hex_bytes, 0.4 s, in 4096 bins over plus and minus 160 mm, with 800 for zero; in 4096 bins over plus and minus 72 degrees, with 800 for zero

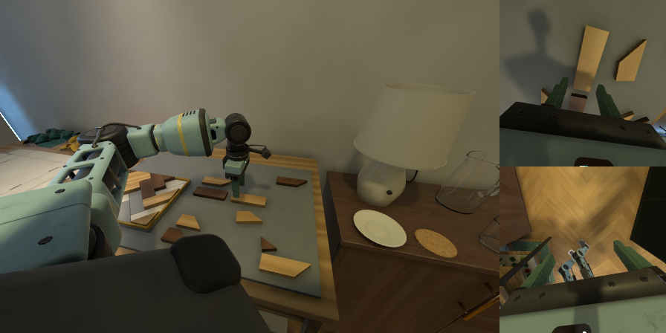R 363 297 -325, 1 100 0, 0 0 -100, 110. L -36 382 474, -1 100 0, -23 0 -97, 53. Base. Head 55 32. Camera 445, 0 53 85, 100 0 0

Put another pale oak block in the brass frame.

80080080080080080000080380182780080B806854800800800800800
